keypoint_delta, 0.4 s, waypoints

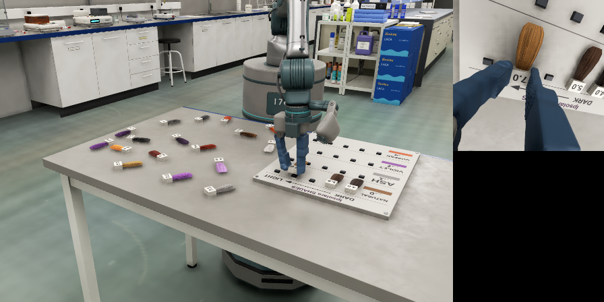R 191 439 914, 7 100 -7, 84 -10 -54, 25. Base. Camera 478, 0 39 92, 100 0 0

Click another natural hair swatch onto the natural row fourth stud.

R502511500519498486478503513 B500500500
